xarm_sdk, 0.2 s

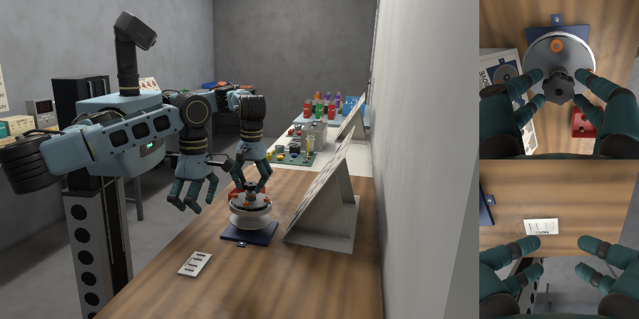R 362 -364 184, 0 0 -100, -19 -98 0, 37, tips 19 -26 111, 19 26 111, -19 26 111, -19 -26 110. L 449 -112 151, -1 0 -100, -97 23 1, 36, tips 19 26 131, 19 -27 131, -19 -26 131, -19 27 131. Base. Camera 570 -1043 517, -15 94 -30, 99 16 0
right.set_servo_cartesian([361.7, -364.5, 184.2, -180.0, -0.1, -11.1])
right.set_gripper_position(278)
right.move_thumb(18.9, -26.3, 110.7)
right.move_index(18.6, 26.4, 110.7)
right.move_middle(-18.6, 26.3, 110.6)
right.move_ring(-18.6, -26.2, 110.5)
left.set_servo_cartesian([449.1, -111.5, 150.7, 179.6, 0.1, -103.1])
left.set_gripper_position(277)
left.move_thumb(18.9, 25.8, 130.6)
left.move_index(18.6, -26.8, 130.6)
left.move_middle(-18.6, -25.6, 130.6)
left.move_ring(-18.6, 27.0, 131.1)
base.move(0.0, 0.0, 0.0)

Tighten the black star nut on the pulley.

right.set_servo_cartesian([361.7, -364.5, 184.2, -180.1, -0.2, -11.1])
right.set_gripper_position(274)
right.move_thumb(18.1, -26.0, 110.8)
right.move_index(18.6, 27.1, 110.6)
right.move_middle(-18.6, 27.2, 110.5)
right.move_ring(-18.6, -27.1, 110.4)
left.set_servo_cartesian([449.6, -111.5, 151.2, 180.0, 0.4, -63.1])
left.move_thumb(18.9, 26.0, 130.5)
left.move_index(18.6, -26.7, 130.6)
left.move_middle(-18.6, -25.9, 130.4)
left.move_ring(-18.6, 26.9, 131.1)
base.move(-0.2, 0.1, 0.0)
